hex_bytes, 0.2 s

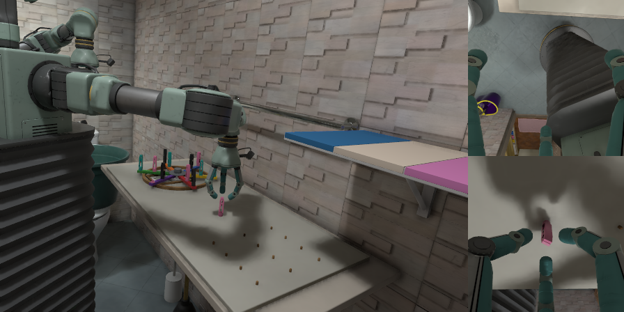R 1 351 906, 0 100 0, 7 0 -100, 38, tips 0 -27 146, 23 13 147, -24 14 147. L -524 113 1146, 0 100 0, 92 0 -38, 142, tips 0 82 147, 71 -41 147, -71 -41 147. Base. Camera 1279, 3 25 97, 99 -10 0

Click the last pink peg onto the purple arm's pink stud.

7F67F98DF800800800CD18008418007BE7DA8018417D8801800800800800800800000800800800800800800800800800800800800
